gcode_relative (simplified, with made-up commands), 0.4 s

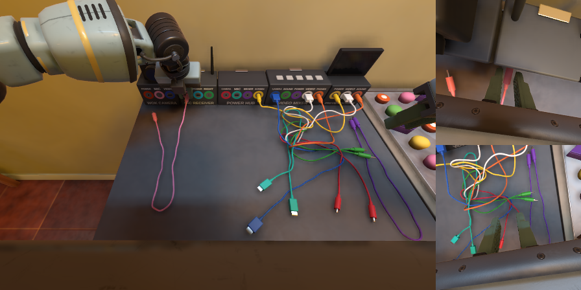R 416 -346 183, 34 1 -94, 1 -100 0, 27. L 642 102 64, 36 0 -93, 0 -100 0, 19. Base. Head 0 55. Camera 194 0 429, 57 0 -82, 0 -100 0

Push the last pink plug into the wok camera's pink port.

T2 G91 G1 X-43.7 Y48.9 Z29.6 A-0.4 B0.7 C11.0 S23.9
M100 (base) -0.3 0.0 0.0
